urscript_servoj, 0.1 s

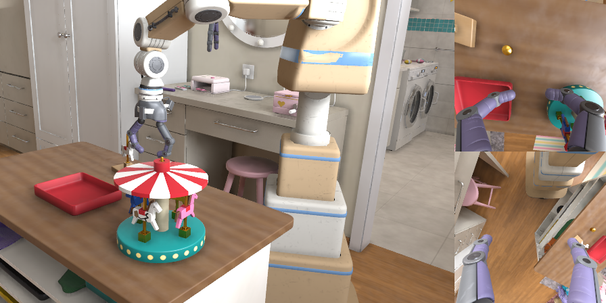R joints 127 23 -103 105 -83 33 80, 364 -187 1093, 0 0 -100, 0 100 0, 126, tips 0 -74 146, 0 74 147. L joints 93 36 -117 83 -64 4 117, 432 327 837, 1 1 -100, -93 36 0, 46, tips 0 31 130, 0 -31 131. Torso joints 519. Base. Camera 112 1317 1177, 11 -95 -30, -99 -13 5
servoj([2.2225, 0.4006, -1.7942, 1.8294, -1.4569, 0.5695, 1.3960]) # right
rq_move(0) # right
set_thumb([0.000, -0.074, 0.146]) # right
set_index([0.000, 0.074, 0.147]) # right
servoj([1.6231, 0.6204, -2.0476, 1.4437, -1.1215, 0.0700, 2.0417]) # left
rq_move(163) # left
set_thumb([0.000, 0.031, 0.130]) # left
set_index([0.000, -0.031, 0.131]) # left
set_torso([0.519])
set_base([0.000, 0.000, 0.0000])

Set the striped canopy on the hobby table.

servoj([1.7127, 0.7723, -2.0508, 1.5516, -1.1828, 0.0951, 1.9478]) # left
